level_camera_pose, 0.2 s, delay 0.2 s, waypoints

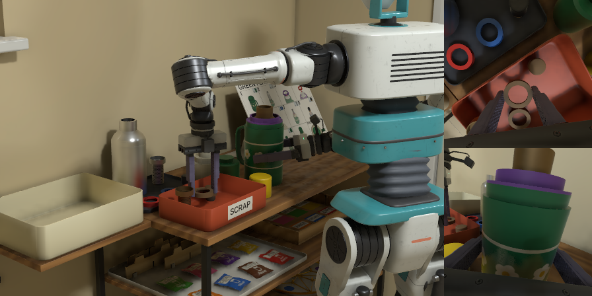R 115 632 2169, -98 18 6, 6 0 100, 123. L -51 668 1916, 0 100 -1, 90 0 44, 59. Base. Camera 725, 0 27 96, 100 0 0
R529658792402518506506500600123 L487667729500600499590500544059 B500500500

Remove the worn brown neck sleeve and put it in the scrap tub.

R529658792402518507507500600113 L486677727500600500590500544050
